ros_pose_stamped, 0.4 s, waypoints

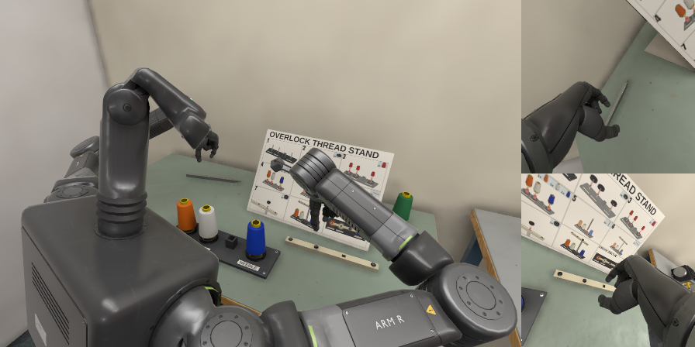R 512 -121 887, 0 0 -100, 100 0 0, 17, tips 15 24 124, 15 69 125, 7 43 74, -10 40 66, -21 39 59. L 559 387 901, -6 20 -98, -100 0 6, 27, tips 15 -17 125, 15 -74 126, 6 -44 75, -10 -40 66, -21 -39 60. Base. Camera -30 -364 1333, 68 56 -47, 64 -77 1
right_pose: {position: {x: 0.5123, y: -0.1207, z: 0.8873}, orientation: {x: 0.709, y: 0.706, z: 0.002, w: 0.001}}
right_gripper: {position: 0.0171}
right_thumb: {thumb_x: 0.0149, thumb_y: 0.0241, thumb_z: 0.1239}
right_index: {index_x: 0.0153, index_y: 0.0695, index_z: 0.1250}
right_middle: {middle_x: 0.0066, middle_y: 0.0431, middle_z: 0.0736}
right_ring: {ring_x: -0.0097, ring_y: 0.0401, ring_z: 0.0659}
right_little: {little_x: -0.0212, little_y: 0.0393, little_z: 0.0591}
left_pose: {position: {x: 0.5594, y: 0.3867, z: 0.9007}, orientation: {x: -0.701, y: 0.705, z: 0.093, w: 0.051}}
left_gripper: {position: 0.0267}
left_thumb: {thumb_x: 0.0152, thumb_y: -0.0174, thumb_z: 0.1247}
left_index: {index_x: 0.0154, index_y: -0.0741, index_z: 0.1256}
left_middle: {middle_x: 0.0063, middle_y: -0.0440, middle_z: 0.0748}
left_ring: {ring_x: -0.0097, ring_y: -0.0400, ring_z: 0.0660}
left_little: {little_x: -0.0209, little_y: -0.0389, little_z: 0.0596}
base: {forward: 0.0000, left: 0.0000, turn_left: 0.000}

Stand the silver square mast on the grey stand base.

right_pose: {position: {x: 0.5121, y: -0.1207, z: 0.8874}, orientation: {x: 0.709, y: 0.706, z: 0.002, w: 0.000}}
right_gripper: {position: 0.0174}
right_thumb: {thumb_x: 0.0146, thumb_y: 0.0245, thumb_z: 0.1236}
right_index: {index_x: 0.0160, index_y: 0.0686, index_z: 0.1256}
right_middle: {middle_x: 0.0065, middle_y: 0.0431, middle_z: 0.0732}
right_ring: {ring_x: -0.0098, ring_y: 0.0401, ring_z: 0.0658}
right_little: {little_x: -0.0210, little_y: 0.0393, little_z: 0.0592}
left_pose: {position: {x: 0.6071, y: 0.4260, z: 0.8479}, orientation: {x: -0.776, y: 0.605, z: 0.154, w: 0.091}}
left_gripper: {position: 0.0138}
left_thumb: {thumb_x: 0.0152, thumb_y: -0.0268, thumb_z: 0.1237}
left_index: {index_x: 0.0154, index_y: -0.0657, index_z: 0.1246}
left_middle: {middle_x: 0.0063, middle_y: -0.0440, middle_z: 0.0737}
left_ring: {ring_x: -0.0097, ring_y: -0.0400, ring_z: 0.0659}
left_little: {little_x: -0.0208, little_y: -0.0389, little_z: 0.0591}
base: {forward: -0.0001, left: -0.0001, turn_left: 0.000}
